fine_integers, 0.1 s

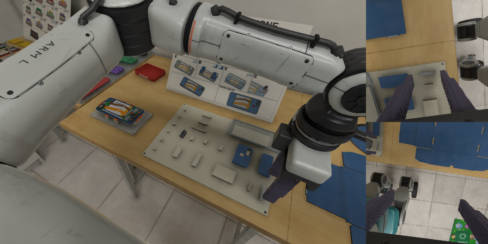R 279 -305 1199, 0 0 -100, 0 -100 0, 128. L 386 -55 914, 0 1 -100, -100 0 0, 53. Base. Head 28 46. Camera 141 38 1286, 61 33 -72, 47 -88 0
27914,-30470,119918,31404,-5,4,12800,38632,-5451,91416,-22153,22217,129,5347,0,0,0,4887,8009

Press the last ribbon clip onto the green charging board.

27918,-30438,119919,31412,-4,5,12800,38658,-5780,89801,-22161,22236,-12,5347,13,2,-3,4881,8006
